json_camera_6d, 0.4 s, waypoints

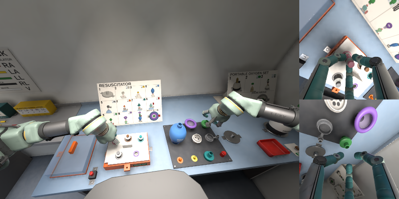R 358 102 618, 15 37 92, -19 -90 39, 31, tips 0 -24 147, 20 12 146, -20 12 147. L -195 211 576, 4 55 83, 15 -83 54, 18, tips 0 17 146, 14 -8 146, -15 -8 146. Base. Camera 617, 0 -77 -63
{"right": {"position": [0.358, 0.102, 0.618], "rotation": [-0.971, 0.231, 0.069, -0.187, -0.902, 0.390], "gripper": 0.031, "thumb": [0.000, -0.024, 0.147], "index": [0.020, 0.012, 0.146], "middle": [-0.020, 0.012, 0.147]}, "left": {"position": [-0.195, 0.211, 0.576], "rotation": [-0.988, -0.100, 0.114, 0.146, -0.827, 0.544], "gripper": 0.018, "thumb": [0.000, 0.017, 0.146], "index": [0.014, -0.008, 0.146], "middle": [-0.015, -0.008, 0.146]}, "base": [0.000, 0.000, 0.000]}

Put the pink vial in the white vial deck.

{"right": {"position": [0.358, 0.102, 0.618], "rotation": [-0.971, 0.231, 0.069, -0.187, -0.902, 0.390], "gripper": 0.031, "thumb": [0.000, -0.024, 0.147], "index": [0.021, 0.012, 0.146], "middle": [-0.020, 0.011, 0.147]}, "left": {"position": [-0.194, 0.223, 0.584], "rotation": [-0.988, -0.103, 0.112, 0.149, -0.805, 0.574], "gripper": 0.003, "thumb": [0.000, 0.014, 0.145], "index": [0.009, -0.006, 0.144], "middle": [-0.010, -0.006, 0.143]}, "base": [0.000, 0.000, 0.000]}
